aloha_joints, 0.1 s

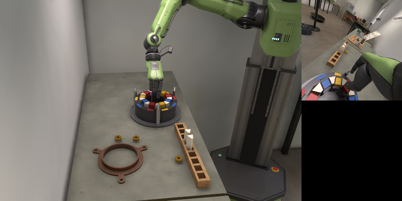R joints -44 119 83 27 100, 521 -459 143, 3 2 -100, 89 45 4, 16, tips 15 25 125, 16 69 125, 6 43 74, -10 40 66. Torso joints 713. Base. Camera 1524 -111 725, -81 -30 -50, -36 93 2
[-0.775, 2.085, 1.441, 0.464, 1.742, 0.17, 0.015, 0.025, 0.125, 0.016, 0.069, 0.125, 0.006, 0.043, 0.074, -0.010, 0.040, 0.066, 0.713, 0.000, 0.000, 0.000]

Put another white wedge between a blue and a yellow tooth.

[-0.773, 2.084, 1.443, 0.463, 1.741, 0.17, 0.015, 0.025, 0.125, 0.015, 0.068, 0.125, 0.006, 0.043, 0.074, -0.010, 0.040, 0.066, 0.713, 0.008, 0.000, 0.038]
